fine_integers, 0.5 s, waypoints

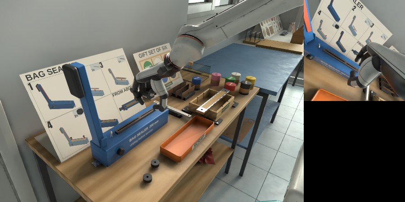R 668 180 811, 0 -1 -100, 100 1 0, 25, tips 24 34 155, 24 99 157, 9 62 105, -14 57 93, -30 55 84. Camera 230 710 1222, 55 -68 -49, -77 -63 2
66827,17971,81074,22089,22255,-100,2516,2353,3394,15505,2361,9902,15669,881,6176,10502,-1389,5724,9346,-3022,5540,8438

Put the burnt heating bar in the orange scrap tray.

68596,22965,79587,22206,22182,85,2486,2368,3335,15505,2356,9932,15661,882,6177,10515,-1395,5732,9290,-2989,5530,8426
